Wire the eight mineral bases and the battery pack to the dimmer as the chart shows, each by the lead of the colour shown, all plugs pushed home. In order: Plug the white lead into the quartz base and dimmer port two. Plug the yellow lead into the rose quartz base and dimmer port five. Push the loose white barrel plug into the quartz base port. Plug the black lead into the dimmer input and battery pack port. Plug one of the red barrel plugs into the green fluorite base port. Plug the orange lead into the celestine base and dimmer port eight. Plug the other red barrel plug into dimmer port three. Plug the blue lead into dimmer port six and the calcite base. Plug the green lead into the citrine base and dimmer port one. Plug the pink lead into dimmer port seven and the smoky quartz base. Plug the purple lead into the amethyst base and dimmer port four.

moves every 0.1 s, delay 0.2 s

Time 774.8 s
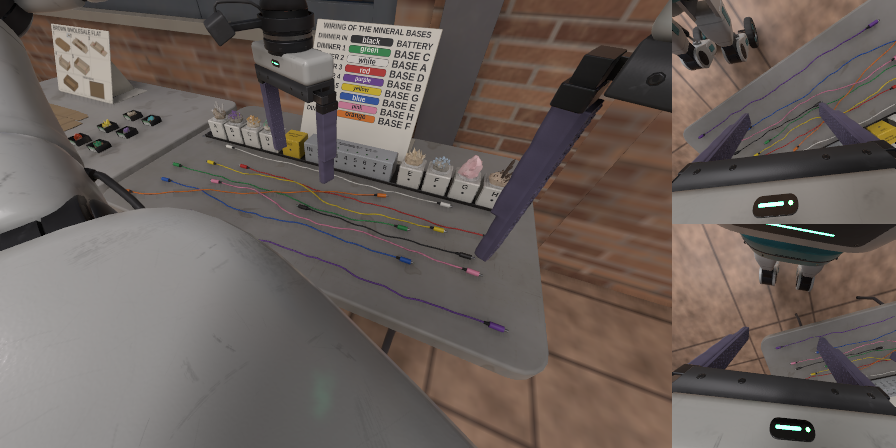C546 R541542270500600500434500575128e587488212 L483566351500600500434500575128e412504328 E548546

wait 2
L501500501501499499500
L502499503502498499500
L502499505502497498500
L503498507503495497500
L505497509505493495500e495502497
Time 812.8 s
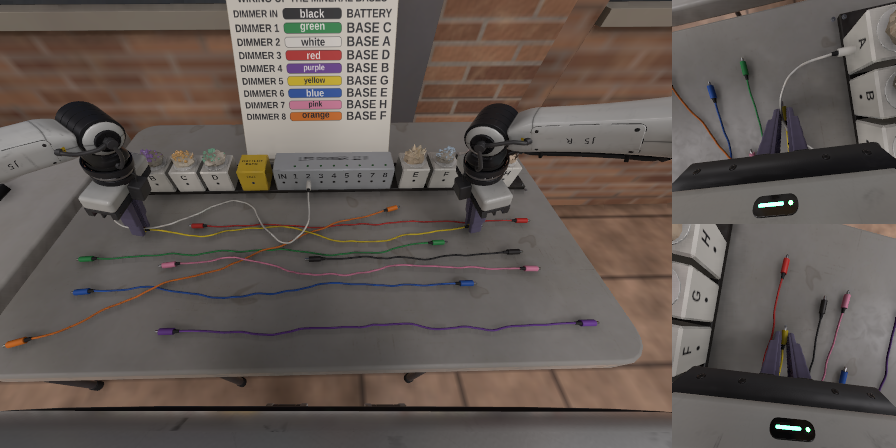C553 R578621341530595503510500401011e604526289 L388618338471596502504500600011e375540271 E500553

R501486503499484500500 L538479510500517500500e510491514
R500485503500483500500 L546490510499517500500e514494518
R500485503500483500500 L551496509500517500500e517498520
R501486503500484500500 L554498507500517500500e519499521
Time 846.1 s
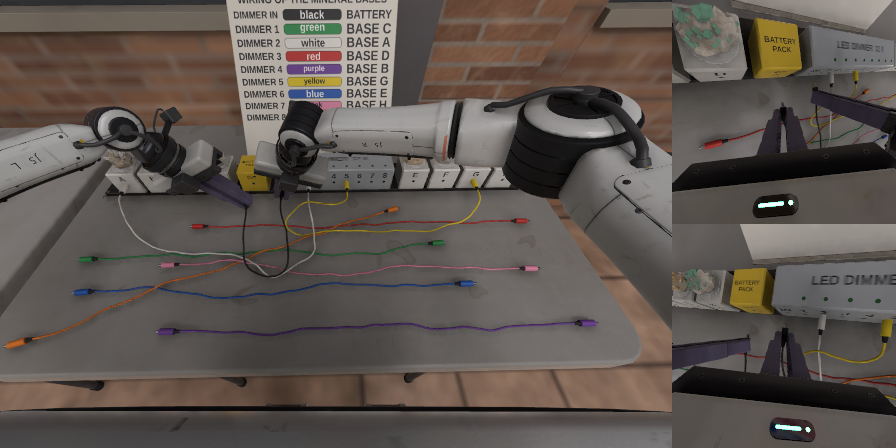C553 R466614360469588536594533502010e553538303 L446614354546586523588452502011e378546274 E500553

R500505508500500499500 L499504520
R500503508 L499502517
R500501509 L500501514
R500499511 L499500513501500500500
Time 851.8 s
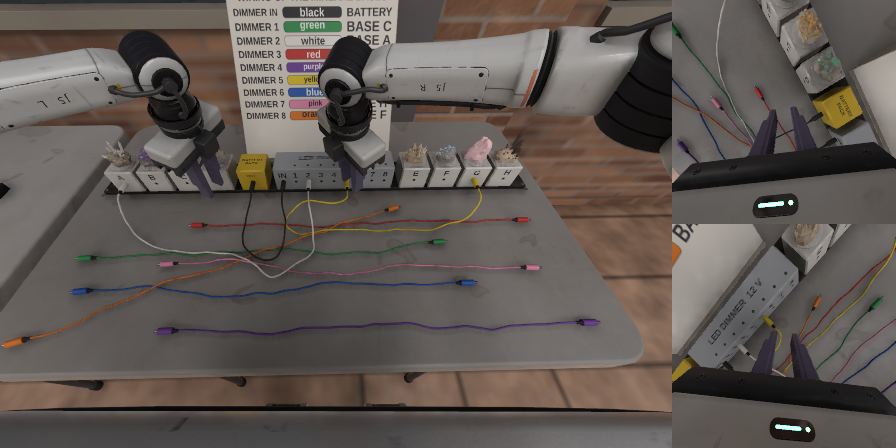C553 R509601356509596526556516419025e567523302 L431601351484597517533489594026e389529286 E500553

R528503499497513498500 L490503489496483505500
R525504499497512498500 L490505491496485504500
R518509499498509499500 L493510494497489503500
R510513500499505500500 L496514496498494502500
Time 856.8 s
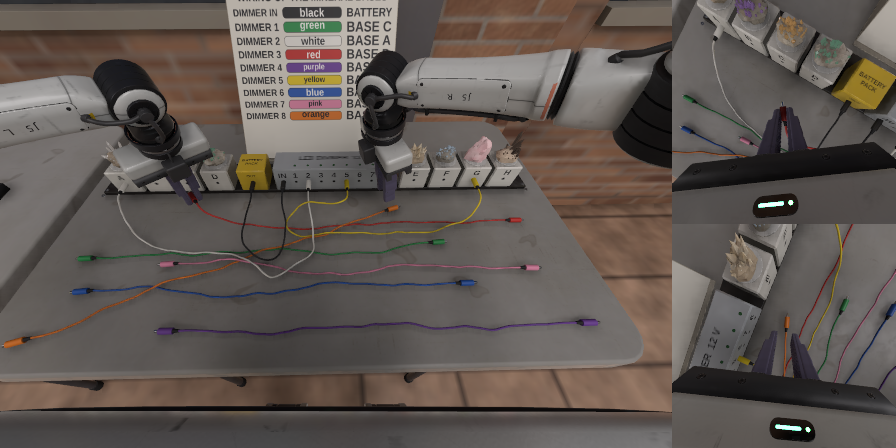C553 R527608355518597514529508405025e574527302 L421605348481595523579501561011e381530279 E500553

L502510508500519500500
L501511508500519500500
L501510508501518500500
L502510507501517500500
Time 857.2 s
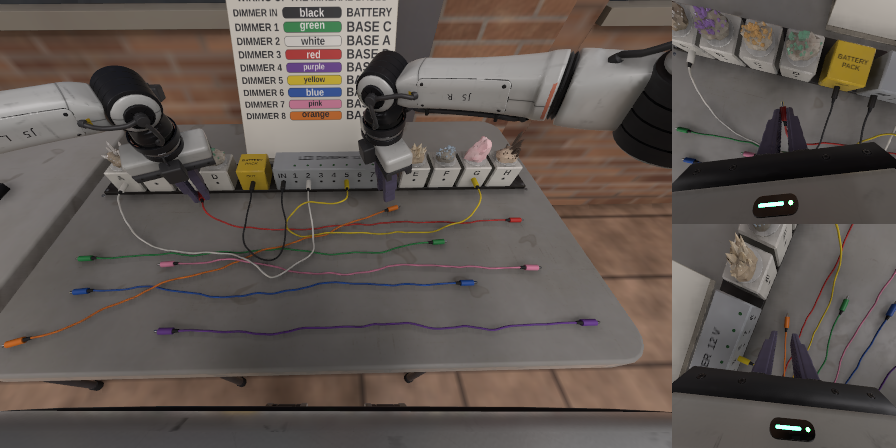C553 R527608355518597514529508405025e574527302 L423607352489596527593500536011e380532278 E500553

L501509507500516500500
L501507505500513500500
L501504503500508499500
L500502501500504500500
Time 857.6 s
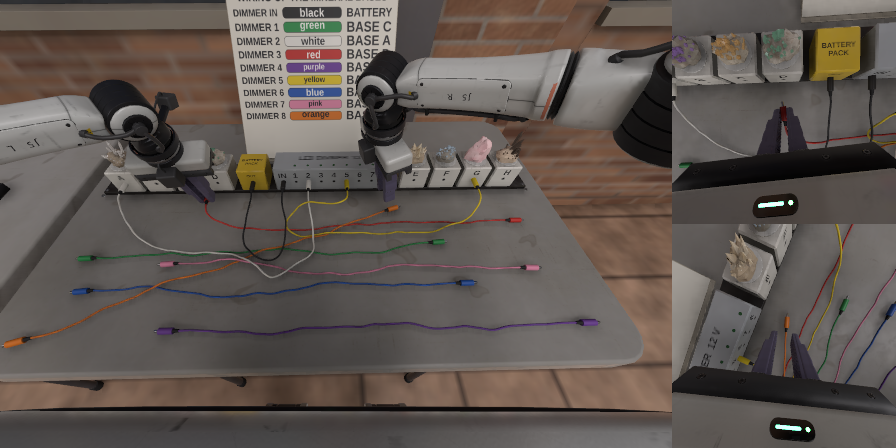C553 R527608355518597514529508405025e574527302 L424612355496595529599500511011e379534277 E500553

L500500501500501500500
hold
hold
hold
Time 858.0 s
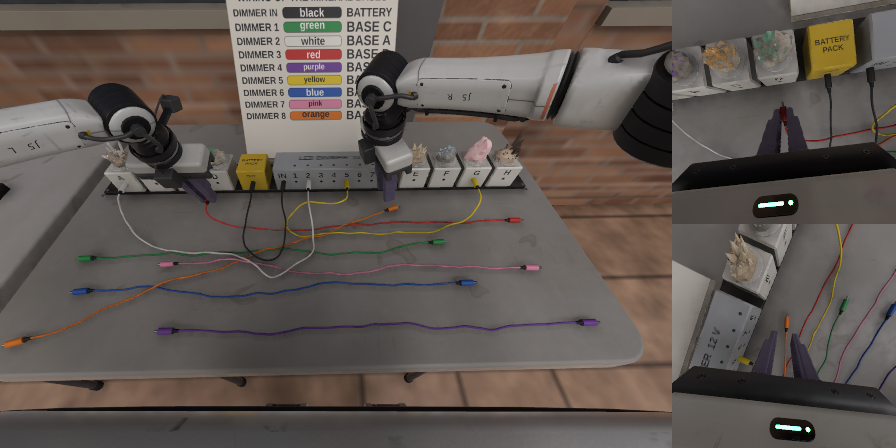C553 R527608355518597514529508405025e574527302 L424613356499596530600500503011e379534277 E500553

hold
L500502503e502497503
L500503508
L500505513
L500507517
L500506517
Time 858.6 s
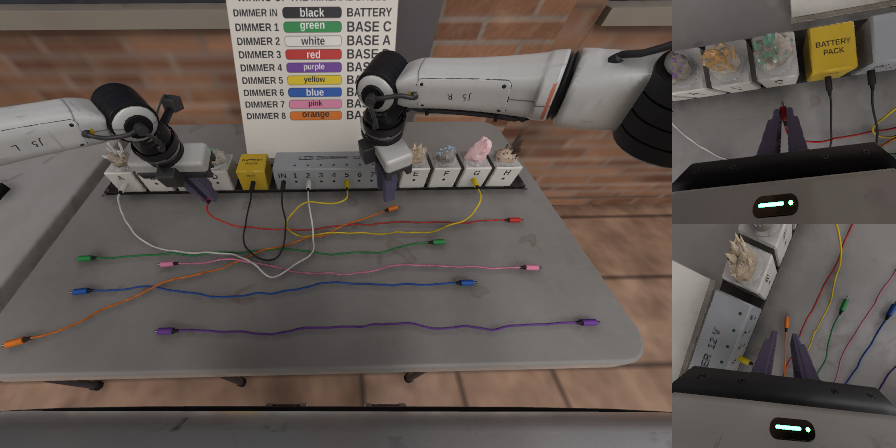C553 R527608355518597514529508405025e574527302 L424613357499596530600500503011e380534279 E500553

L499502515
L499500513
L500499512
L500498514
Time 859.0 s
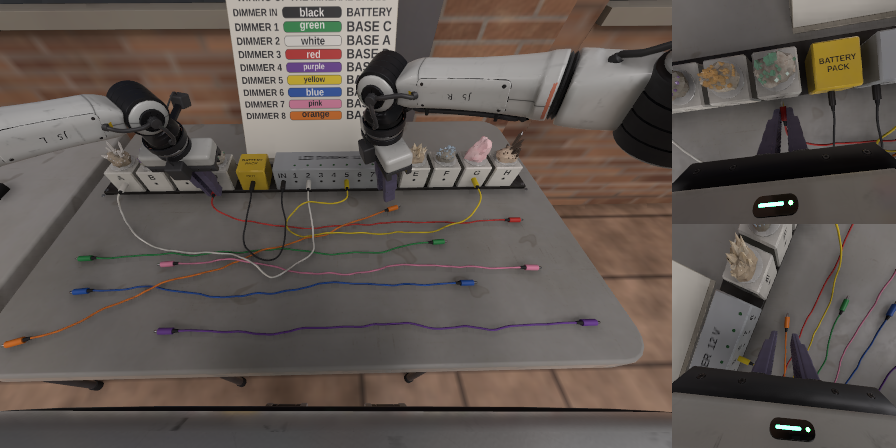C553 R527608355518597514529508405025e574527302 L424616364499596529600500503011e385535283 E500553

L500498516
L499498516
L499498514
hold
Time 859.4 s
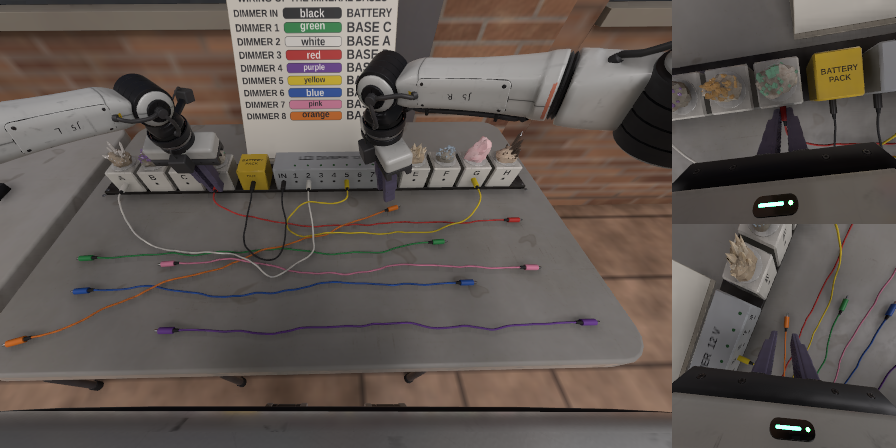C553 R527608356518597514529508405025e574527302 L424616368499596527600500503011e388536286 E500553

L499498512
L500499508505500500500
L500500504
L500500501
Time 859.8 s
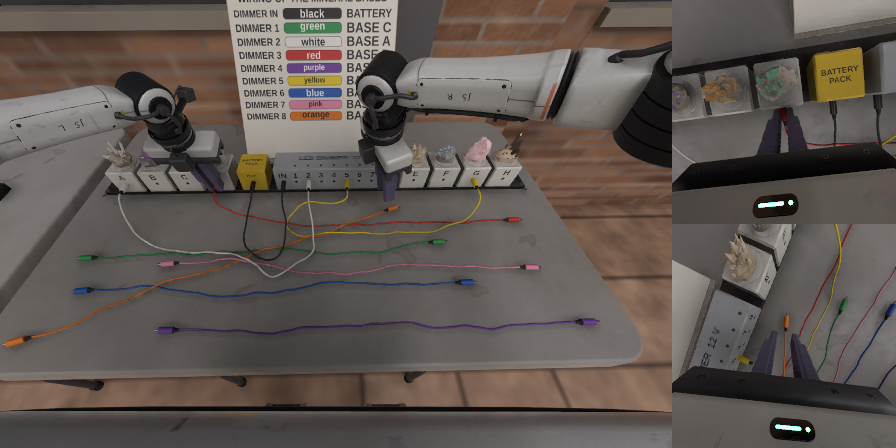C552 R527608356518597514529509405025e574527302 L424616368499597526600500503011e388536287 E500553

L500500499
hold
L501500499
hold
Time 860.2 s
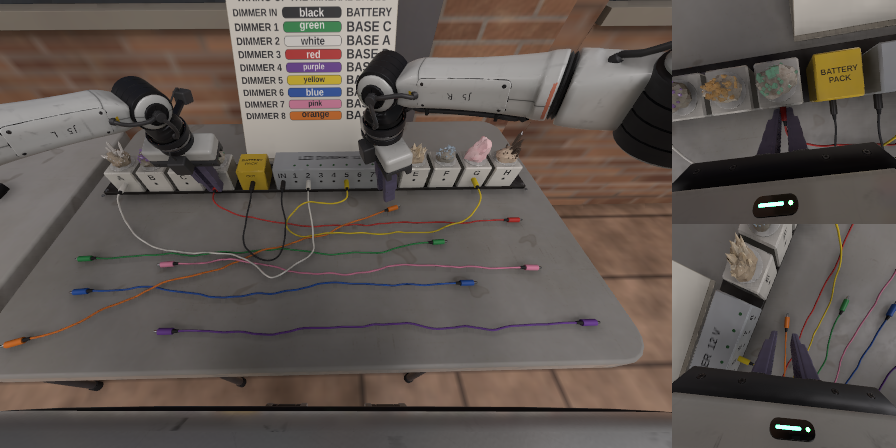C553 R527608355518597514529508405025e574527302 L423616367499595530600500503011e386536284 E500553

hold
L500500499499500500510
L500500498499500500508
hold
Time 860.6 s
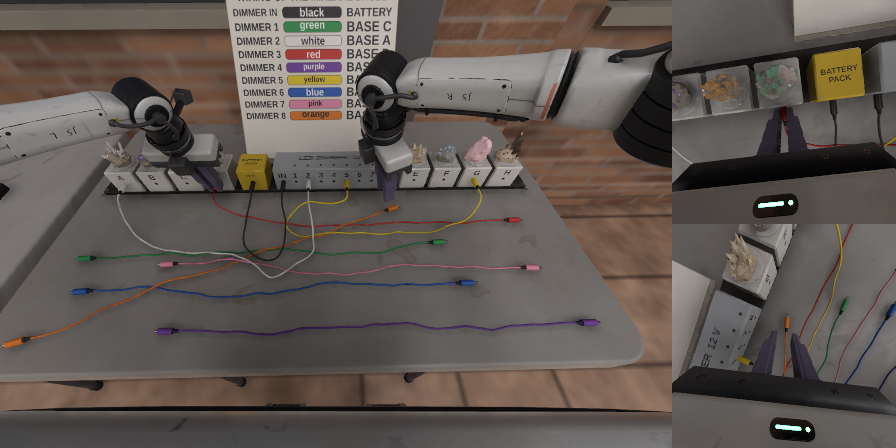C553 R527608355518597514529508405025e574527302 L424616368499595530600500503011e386536284 E500553

hold
hold
hold
hold
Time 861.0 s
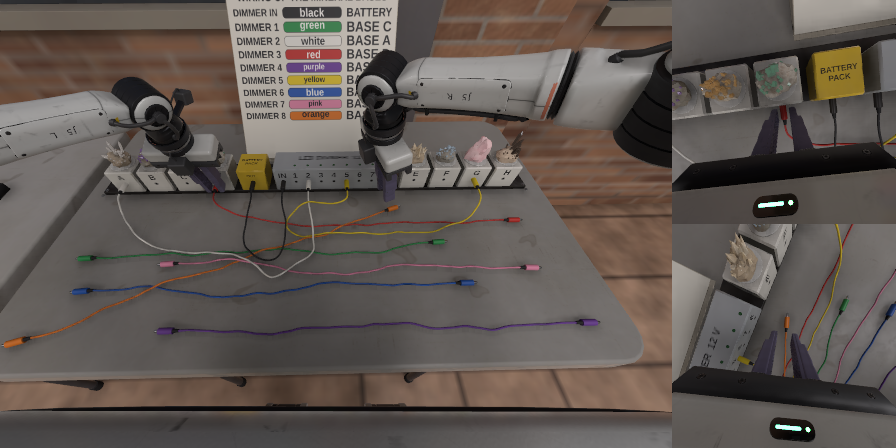C553 R527608355518597514529508405025e574527302 L424616367499596529600500503019e386536284 E500553

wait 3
L500497498
L500492495500500500507
L500485491501497500500
L500478487501493501500
